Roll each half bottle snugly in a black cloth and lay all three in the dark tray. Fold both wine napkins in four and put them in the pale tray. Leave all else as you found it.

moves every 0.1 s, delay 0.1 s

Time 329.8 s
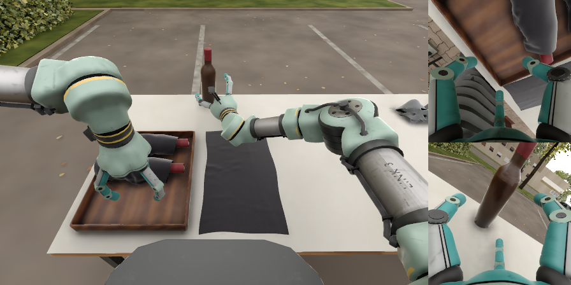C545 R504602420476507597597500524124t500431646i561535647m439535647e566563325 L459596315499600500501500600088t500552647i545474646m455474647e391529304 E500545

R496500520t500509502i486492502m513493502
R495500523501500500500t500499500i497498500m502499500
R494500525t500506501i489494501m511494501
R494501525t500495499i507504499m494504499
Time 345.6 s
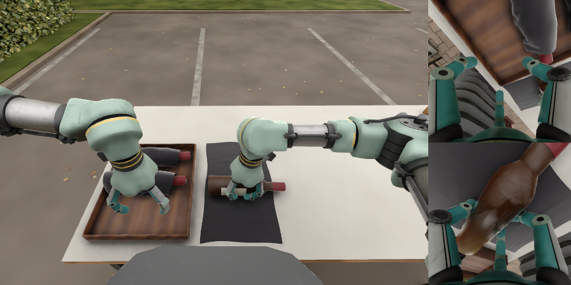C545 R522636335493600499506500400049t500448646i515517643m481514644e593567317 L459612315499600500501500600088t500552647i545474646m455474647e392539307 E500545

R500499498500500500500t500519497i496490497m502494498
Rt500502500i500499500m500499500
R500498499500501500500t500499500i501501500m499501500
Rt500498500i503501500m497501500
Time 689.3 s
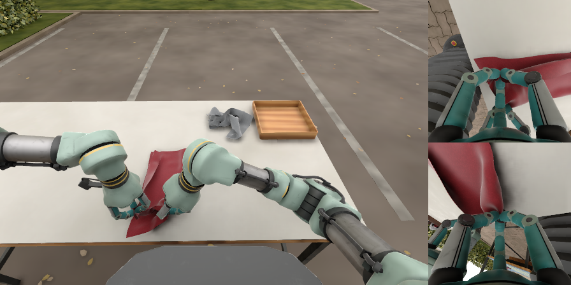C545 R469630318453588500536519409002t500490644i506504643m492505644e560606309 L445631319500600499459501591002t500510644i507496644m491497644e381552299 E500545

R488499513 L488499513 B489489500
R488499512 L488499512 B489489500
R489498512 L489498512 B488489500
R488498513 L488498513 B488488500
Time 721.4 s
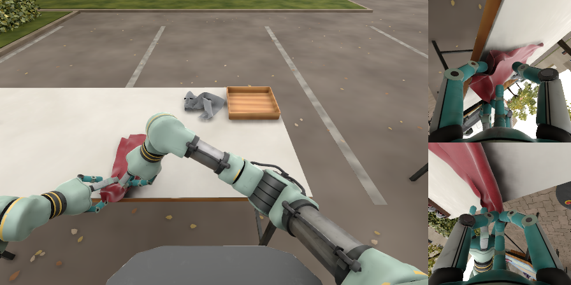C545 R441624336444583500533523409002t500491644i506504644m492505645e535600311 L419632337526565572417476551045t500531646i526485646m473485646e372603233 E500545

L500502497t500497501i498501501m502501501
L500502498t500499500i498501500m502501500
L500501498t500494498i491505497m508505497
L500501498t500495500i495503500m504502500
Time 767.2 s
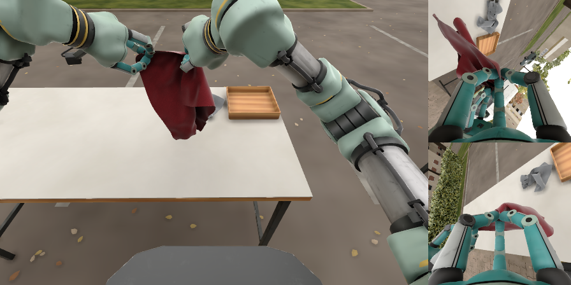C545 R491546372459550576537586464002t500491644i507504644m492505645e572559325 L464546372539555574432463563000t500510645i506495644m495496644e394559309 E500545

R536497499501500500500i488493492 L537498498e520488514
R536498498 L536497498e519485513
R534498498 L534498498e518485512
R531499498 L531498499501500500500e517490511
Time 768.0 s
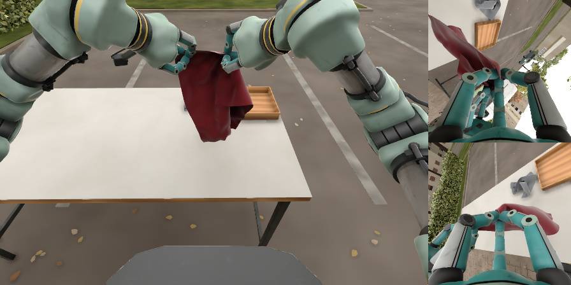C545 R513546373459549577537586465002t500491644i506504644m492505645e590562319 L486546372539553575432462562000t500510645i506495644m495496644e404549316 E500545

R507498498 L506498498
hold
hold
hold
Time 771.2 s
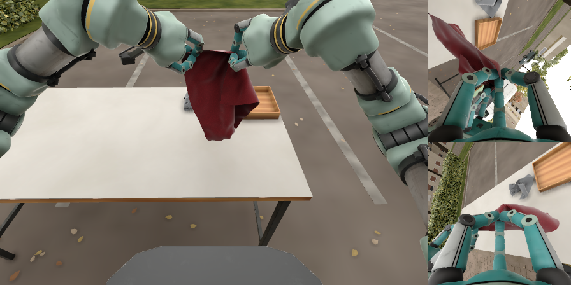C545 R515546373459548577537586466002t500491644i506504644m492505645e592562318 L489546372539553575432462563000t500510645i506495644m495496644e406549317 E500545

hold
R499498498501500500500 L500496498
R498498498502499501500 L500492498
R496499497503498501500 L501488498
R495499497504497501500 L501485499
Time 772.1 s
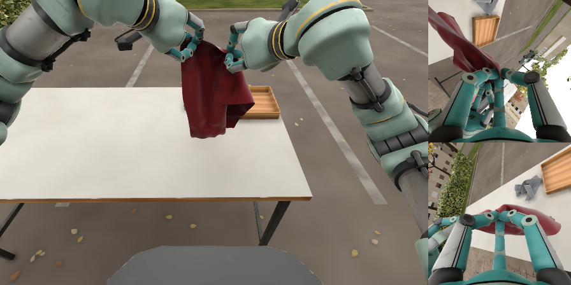C545 R512545372452540578536590476002t500491644i507504644m492505645e591568318 L489537372539553575432462563000t500510645i506495644m495496644e408542318 E500545

R491499496507495503500e493522497 L502475498
R491498497507495502500e494520497 L502475499
R492499497506495502500e495518497 L502478499
R494498497505496502500 L502481499
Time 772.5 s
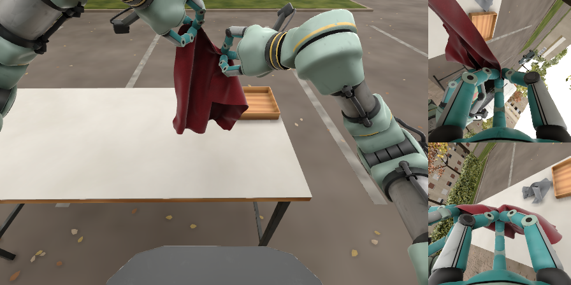C545 R508546371446532578535593486002t500491644i507504644m492505645e589576317 L490529372540553575431463563000t500510645i506495644m495496644e410537318 E500545

R496499497504497502500 L502485498
R497499497503498501500 L501488498
R498499498
R499499498501499500500
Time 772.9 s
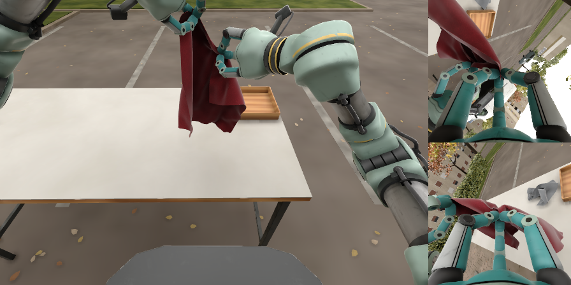C545 R507546371443528577533594490002t500491644i506504644m491505645e588579316 L491525372540553575431463563000t500510645i507495644m496496644e411533318 E500545

hold
hold
hold
hold
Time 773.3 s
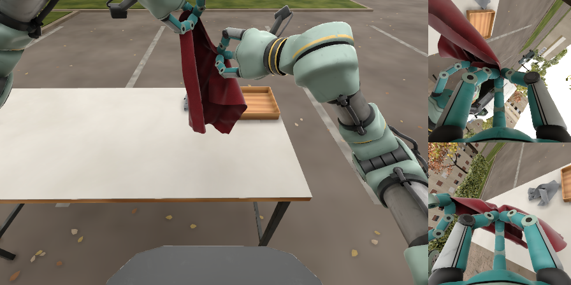C545 R507546371443528577533594491002t500491644i506504644m491505645e588579316 L491525372540553575431463563000t500510645i507495644m495496644e411533318 E500545

Rt500508496i490494493m513492492
Rt500499499i499499498m503498497
Rt500484502i514508502m488507501
Rt500477502i522513503m480512502
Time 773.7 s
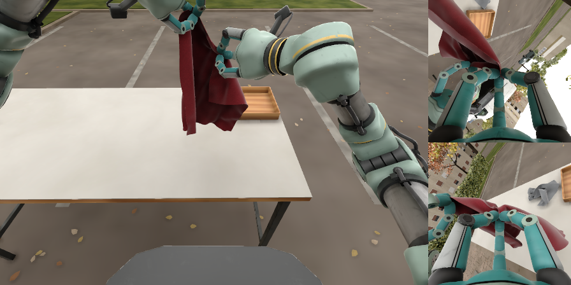C545 R507546371443528577533594491007t500487644i508504643m490505644e588579316 L491525372540553575431463563000t500510645i507495644m496496644e411533318 E500545

Rt500478502i522513503m479513502
Rt500488501i514508502m487507502 L500499499500501500500
Rt500496500i505503500m495503500
hold
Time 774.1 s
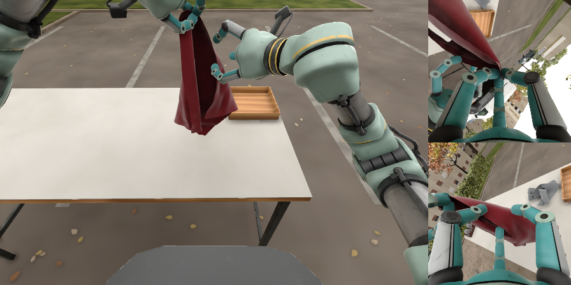C545 R507546371443528577533594491051t500466647i529517647m471517647e588579316 L491525372540553575432463563000t500510645i507495644m496496644e411534318 E500545

hold
hold
hold
hold
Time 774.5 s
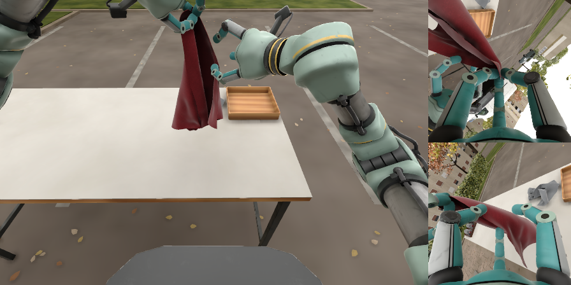C545 R507546371443528577533594491051t500466646i529517646m471517646e588579316 L491525372540553575432463563000t500510645i507495644m496496644e411534318 E500545

R499498499
R498499499
L500498498
R499499498
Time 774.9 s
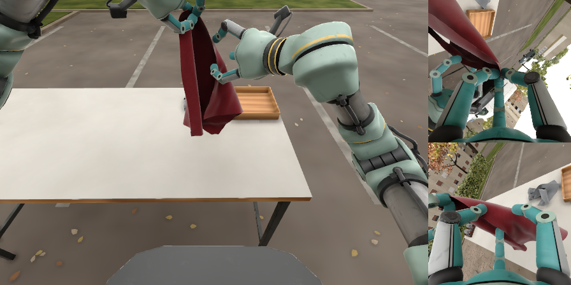C545 R506546371443528577533594491051t500466646i529517646m471517646e588579316 L491525372540553575432463563000t500510645i507495644m496496644e411534318 E500545

hold
hold
hold
hold
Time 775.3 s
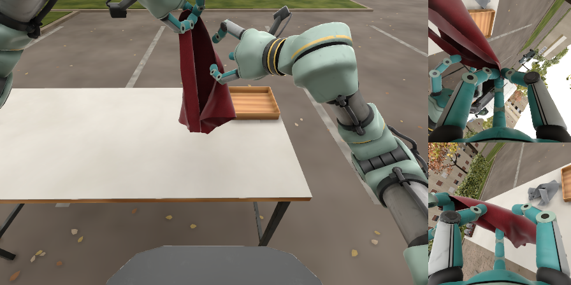C545 R506546371443528577533594491051t500466646i529517646m471517646e588579316 L491525372540553575432463563000t500510645i507495644m496496644e411534318 E500545

R504499496
R509501494501499500500
R515504491501498501500
R519507488502498501500
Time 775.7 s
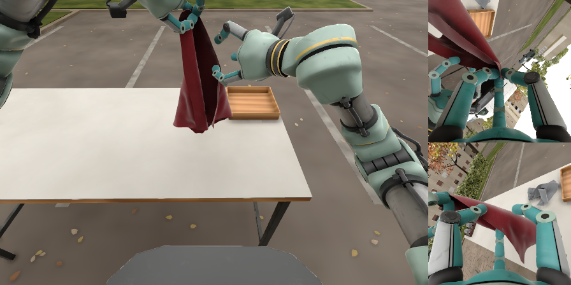C545 R509547369442527577533594492051t500466646i529517646m471517646e591580314 L491525372540553574432463563000t500510645i507495644m496496644e411534317 E500545

R523510485502497501500
R525513483504496500500e528521476
R525517482506495496500e528522474
R524520482508495492500e527520472
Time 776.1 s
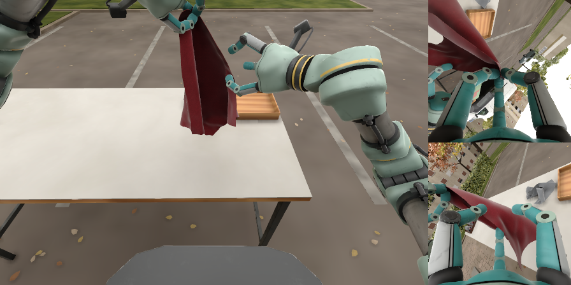C545 R517552364439524575534594498051t500466646i529517646m471517646e601586306 L491525372540553574432463563000t500510645i507495644m496496644e411534318 E500545

R522522483509495489500e527518471
R521525483510494489500e527519467
R520528483510494489500e526519465
R518530483510494489500e524518464
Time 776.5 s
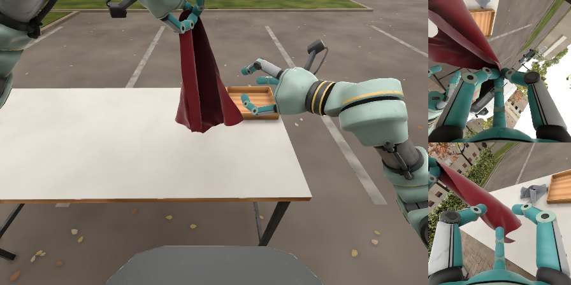C545 R525561358437524574546588511051t500466646i529517646m471517646e611593294 L491525372540553574432463563000t500510645i507495644m496496644e411534318 E500545

R516530484509494489500e522516465
R514532485510494488500e525508464
R512532487510495488500e537482466
R510532487510495488500e544460469
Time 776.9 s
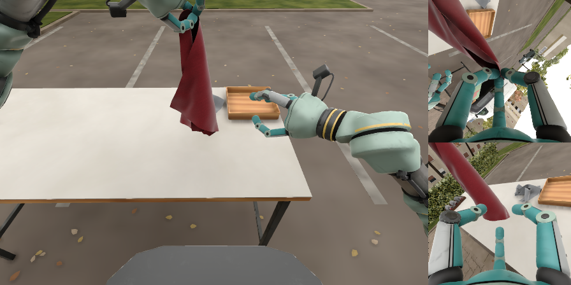C545 R531573353435524572557578525051t500466646i529517646m471517646e621595281 L491525372540553574432463563000t500510645i507495644m496496644e411534318 E500545

R509532487510494488500e540452475
R507533487510493488500e529460480
R506534489510493488500e519471485
R505533490510494488500e513480489
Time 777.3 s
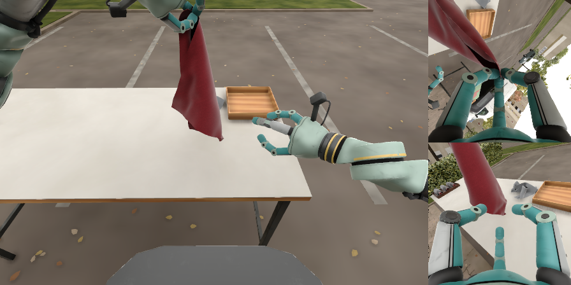C545 R534585349434525570566564539051t500466646i529517646m471517646e633580273 L491525372540553575432463563000t500510645i507495644m496496644e410534318 E500545

R503530491509494489500e507487494
R502526492508495491500e504494496
R500520494506496493500e502498498
R500515495505498495500
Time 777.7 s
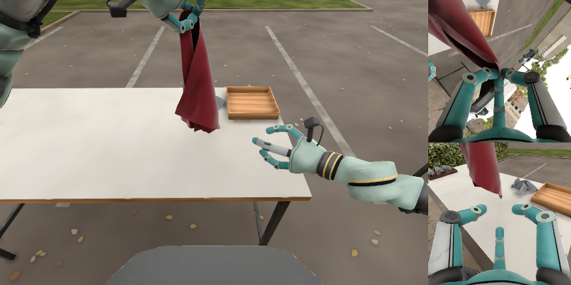C545 R535596346432526569570552550051t500466646i529517646m471517646e636577270 L491525372540553574432463563000t500510645i507495644m496496644e411534318 E500545

R499507497503499497500
hold
hold
R499499499
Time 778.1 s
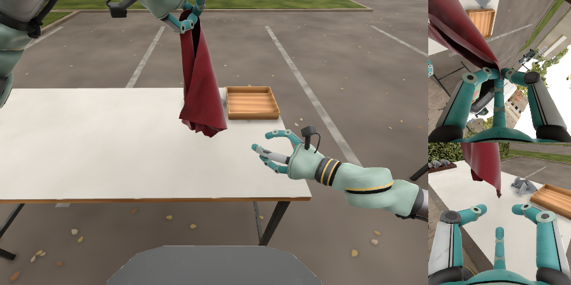C545 R535598346432525569571549552051t500466646i529517646m471517646e636578270 L491525372540553575432463563000t500510645i507495644m496496644e411534318 E500545

hold
hold
hold
hold
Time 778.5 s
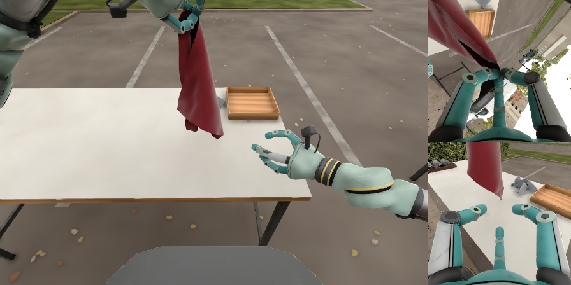C545 R535598346432525569571549552051t500466646i529517646m471517646e636578270 L491525372540553574432463563000t500510645i507495644m496496644e411534318 E500545

hold
hold
hold
hold
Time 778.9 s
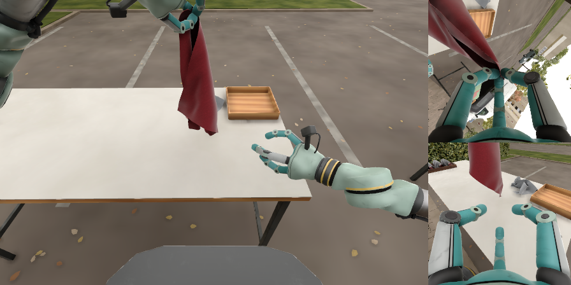C545 R535598346432526569571549552051t500466646i529517646m471517646e636578270 L491525372540553575432463563000t500510645i507495644m496496644e411534318 E500545

hold
hold
hold
hold
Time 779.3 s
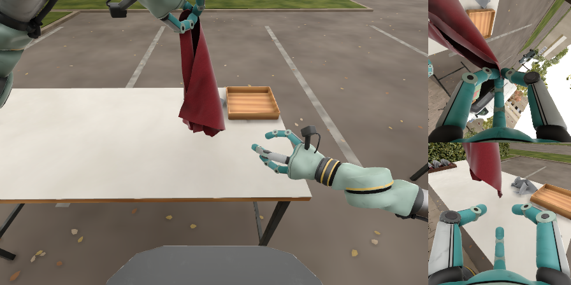C545 R535598346432526569571549552051t500466646i529517646m471517646e636578270 L491525372540553575432463563000t500510645i507495644m496496644e411534318 E500545

hold
hold
hold
hold
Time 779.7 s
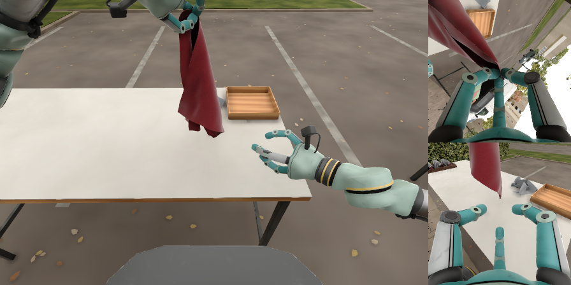C545 R535598346432526569571549552051t500466646i529517646m471517646e636578270 L491525372540553575432463563000t500510645i507495644m496496644e411534318 E500545

hold
hold
hold
hold
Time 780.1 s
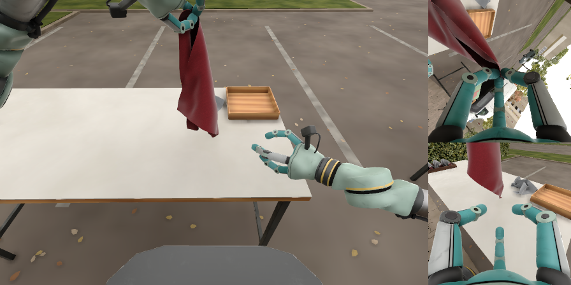C545 R535598346432526569571549552051t500466646i529517646m471517646e636578270 L491525372540553575432463563000t500510645i507495644m496496644e411534318 E500545

hold
hold
hold
hold
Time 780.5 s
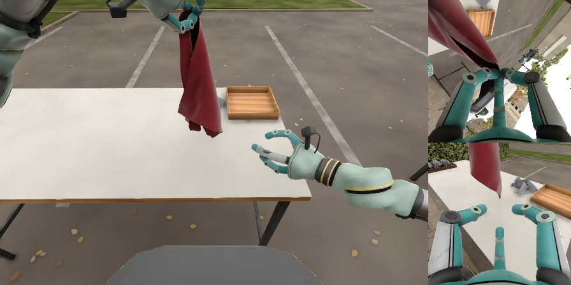C545 R535598346432526569571549552051t500466646i529517646m471517646e636578270 L491525372540553575432463563000t500510645i507495644m496496644e411534318 E500545

hold
hold
hold
hold
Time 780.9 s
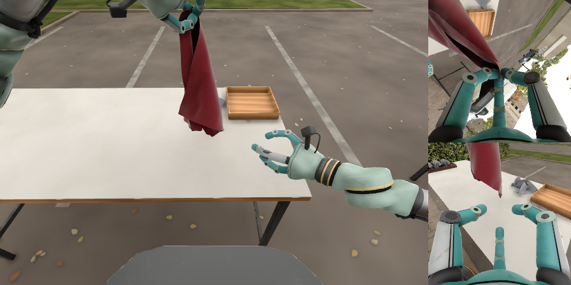C545 R535598346432526569571549552051t500466646i529517646m471517646e636578270 L491525372540553575432463563000t500510645i507495644m496496644e411534318 E500545

hold
hold
hold
hold
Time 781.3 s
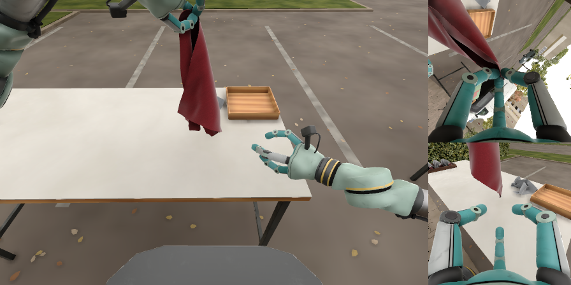C545 R535598346432526569571549552051t500466646i529517646m471517646e636578270 L491525372540553575432463563000t500510645i507495644m496496644e411534318 E500545

hold
hold
hold
hold
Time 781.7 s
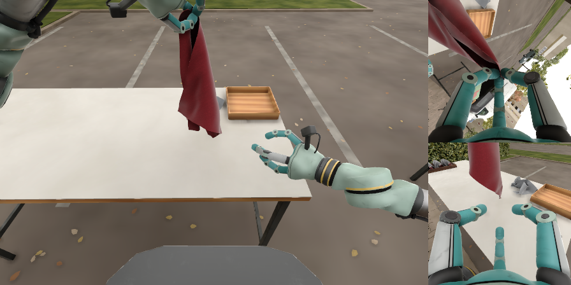C545 R535598346432526569571549552051t500466646i529517646m471517646e636578270 L491525372540553575432463563000t500510645i507495644m496496644e411534318 E500545

hold
hold
hold
hold
hold
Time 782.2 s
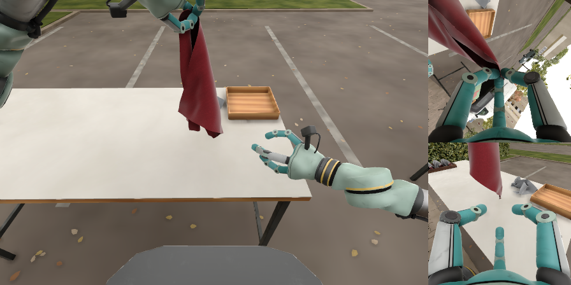C545 R535598346432526569571549552051t500466646i529517646m471517646e636578270 L491525372540553575432463563000t500510645i507495644m496496644e411534318 E500545

hold
hold
hold
hold
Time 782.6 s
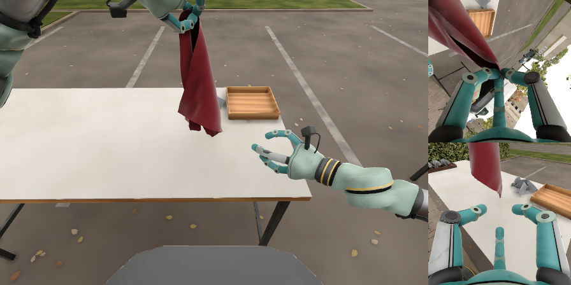C545 R535598346432526569571549552051t500466646i529517646m471517646e636578270 L491525372540553575432463563000t500510645i507495644m496496644e411534318 E500545

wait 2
L499499498500499500500
L498499498500497500500
L498499498499496500500
L498498498498495500500e503491499
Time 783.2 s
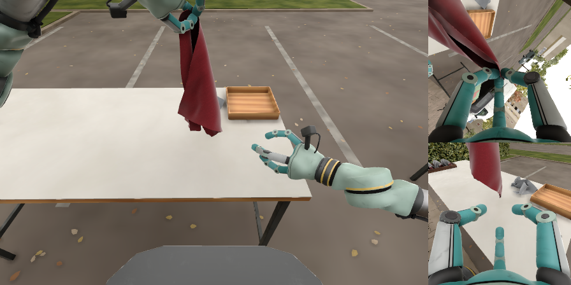C545 R535598346432526569571549552051t500466646i529517646m471517646e636578270 L490525372539553575431463562000t500510645i507495644m496496644e411533318 E500545

L498498497497493500500
L498498496497491500500e503481496
L498499496496490500500e504477495
L497499496496489501500e505475494
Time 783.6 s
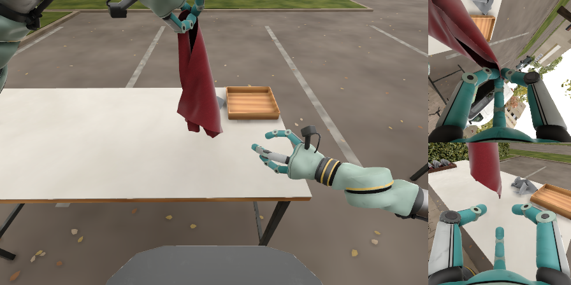C545 R535598346432526569571549552051t500466646i529517646m471517646e636578270 L490525371532556577425465556000t500510645i507495644m496496644e412526316 E500545

L496499496495487501500e509476495
L496499496494486501500e512474494
L496498496494485501500e513473493
L496498496494485501500e515475494
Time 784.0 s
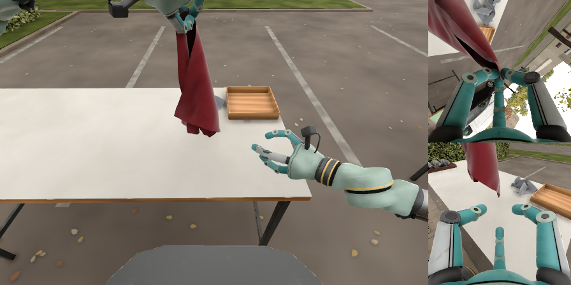C545 R535598346432525569571549552051t500466646i529517646m471517646e636578270 L489525371518561577417468546000t500510645i507495644m496496644e415516314 E500545

L496498495494485501500e517478496
L496499496494485501500e517478495
L496499496494485501500e518477494
L495499496494484501500e519479494
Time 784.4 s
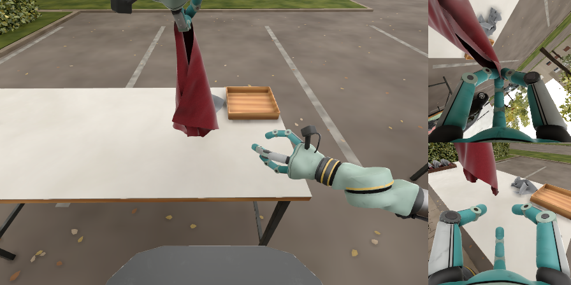C545 R535598346432525569571549552051t500466646i529517646m471517646e636578270 L487525370503567574410469532000t500510645i507495644m496496644e421507311 E500545

L495498496494484501500
L495499496495485500500
L496499496495485499500
L496499496495485498500
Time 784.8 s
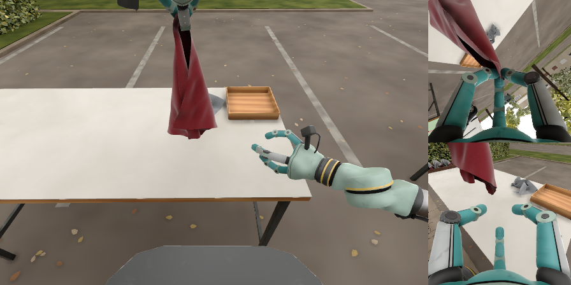C545 R535598346432525569571549552051t500466646i529517646m471517646e635578270 L485526369489572568406471516000t500510645i507495644m496496644e427502310 E500545

L495498497494485497500
L495499497494485497500
L495499497495485497500e516489495
L495499497495485497500
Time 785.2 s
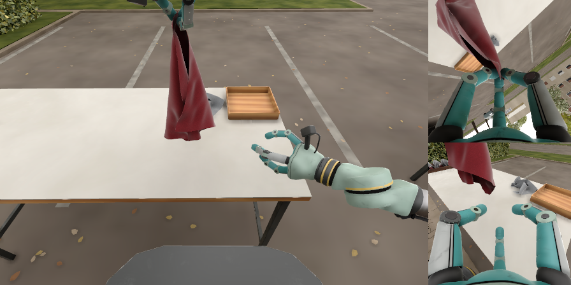C545 R535598346432526569571549552051t500466646i529517646m471517646e635578270 L484526368479578559403474499000t500510645i507495644m496496644e433498309 E500545

L495498497495485497500
L495499497495485497500
L495499497495485497500
L494499497495485497500
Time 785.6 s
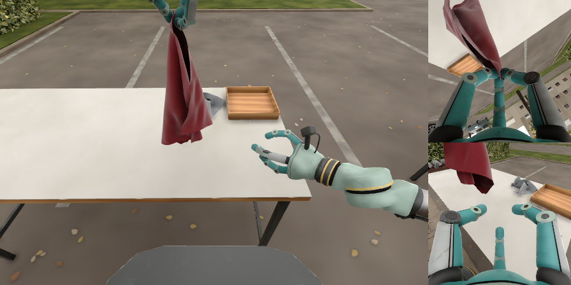C545 R535598346432525569571549552051t500466646i529517646m471517646e635578270 L482526367472582549404477483000t500510645i507495644m496496644e438495307 E500545

L494499497495485497500
L494499497495485497500
L495499496495485497500e518496497
L494499496496485496500e516496497
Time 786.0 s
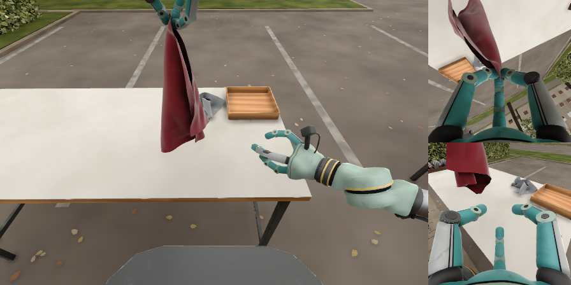C545 R535598346432526569571549552051t500466646i529517646m471517646e635578270 L480526366466586538408479466000t500510645i507495644m496496644e443494306 E500545

L494499497497485496500e514498499
L494499497497485495500
L494499497497485494500
L493500497497485494500
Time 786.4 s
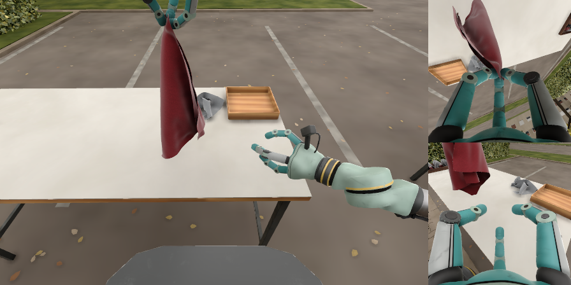C545 R535598346432525569571549552051t500466646i529517646m471517646e635578270 L479526365465590527415482450000t500510645i507495644m496496644e447493306 E500545

L493500497498485494500
L493499496498485495500
L494499496498485495500
L494499496498485495500e509501500
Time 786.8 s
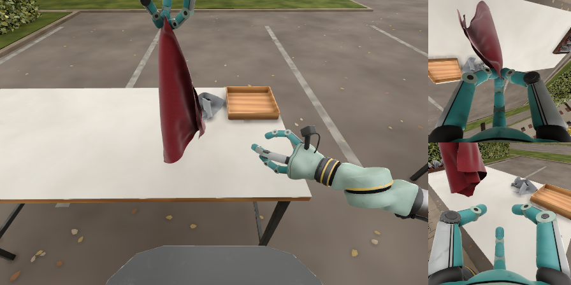C545 R535598346432526569571549552051t500466646i529517646m471517646e635578270 L477527364467593518425486435000t500510645i507496644m496496644e448494306 E500545

L494499497498485494500
L493499497498485494500
L492500497497485494500
L492500496497485494500
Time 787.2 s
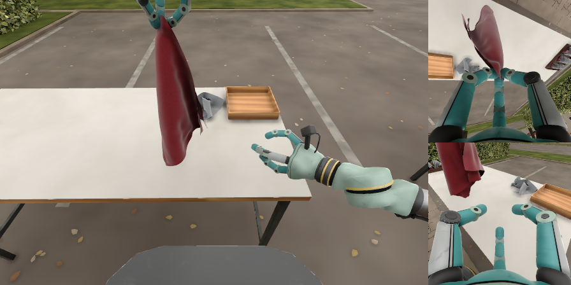C545 R535598346432525569571549552051t500466646i529517646m471517646e635578270 L475526363472595509438489422000t500510645i507496644m496496644e449494306 E500545

L493500496498484494500
L493500495500485495500
L493500495501485495500e493501501
L492500495501485494500
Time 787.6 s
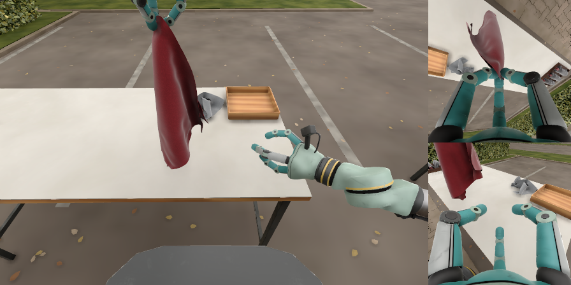C545 R535598346432526569571549552051t500466646i529517646m471517646e635578270 L473527362477597502454491412000t500510645i507496644m496496644e447494306 E500545

L493499495501485494500
L493500495501485494500
L493500496502485494500
L493500496502485494500
